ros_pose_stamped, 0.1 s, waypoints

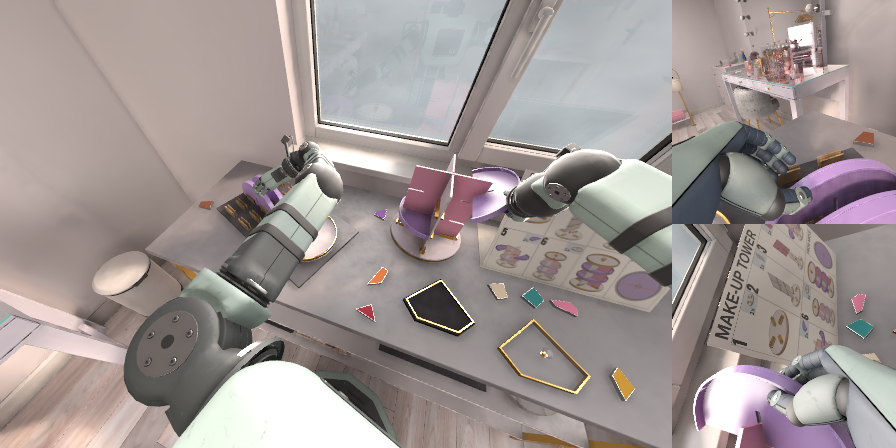R 679 -68 256, 77 50 -39, 16 -75 -65, 0, tips 15 41 102, 19 54 104, 3 51 106, -10 52 102. L 455 570 131, -8 66 -75, 99 -3 -14, 25, tips 12 -21 105, 18 -58 105, 3 -58 105, -10 -59 102. Base. Head 34 50. Camera 120 44 623, 53 36 -77, 56 -83 0
right_pose: {position: {x: 0.6787, y: -0.0679, z: 0.2564}, orientation: {x: -0.829, y: 0.085, z: -0.431, w: 0.346}}
right_gripper: {position: 0.0000}
right_thumb: {thumb_x: 0.0150, thumb_y: 0.0415, thumb_z: 0.1018}
right_index: {index_x: 0.0189, index_y: 0.0537, index_z: 0.1038}
right_middle: {middle_x: 0.0029, middle_y: 0.0513, middle_z: 0.1055}
right_ring: {ring_x: -0.0104, ring_y: 0.0524, ring_z: 0.1024}
left_pose: {position: {x: 0.4550, y: 0.5702, z: 0.1309}, orientation: {x: -0.688, y: -0.635, z: -0.204, w: 0.288}}
left_gripper: {position: 0.0248}
left_thumb: {thumb_x: 0.0125, thumb_y: -0.0207, thumb_z: 0.1046}
left_index: {index_x: 0.0176, index_y: -0.0580, index_z: 0.1051}
left_middle: {middle_x: 0.0033, middle_y: -0.0582, middle_z: 0.1052}
left_ring: {ring_x: -0.0102, ring_y: -0.0588, ring_z: 0.1025}
base: {forward: 0.0000, left: 0.0000, turn_left: 0.000}
head: {pan: 0.598, tilt: 0.872}

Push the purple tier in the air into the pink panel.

right_pose: {position: {x: 0.6782, y: -0.0674, z: 0.2364}, orientation: {x: -0.835, y: 0.069, z: -0.436, w: 0.328}}
right_thumb: {thumb_x: 0.0170, thumb_y: 0.0549, thumb_z: 0.0945}
right_index: {index_x: 0.0186, index_y: 0.0467, index_z: 0.1010}
right_middle: {middle_x: 0.0033, middle_y: 0.0456, middle_z: 0.1033}
right_ring: {ring_x: -0.0104, ring_y: 0.0522, ring_z: 0.1023}
left_pose: {position: {x: 0.4546, y: 0.5700, z: 0.1307}, orientation: {x: -0.689, y: -0.634, z: -0.205, w: 0.285}}
left_gripper: {position: 0.0245}
left_thumb: {thumb_x: 0.0127, thumb_y: -0.0209, thumb_z: 0.1048}
left_index: {index_x: 0.0176, index_y: -0.0576, index_z: 0.1050}
left_middle: {middle_x: 0.0032, middle_y: -0.0584, middle_z: 0.1052}
left_ring: {ring_x: -0.0110, ring_y: -0.0583, ring_z: 0.1025}
base: {forward: 0.0001, left: -0.0002, turn_left: 0.001}
head: {pan: 0.595, tilt: 0.872}
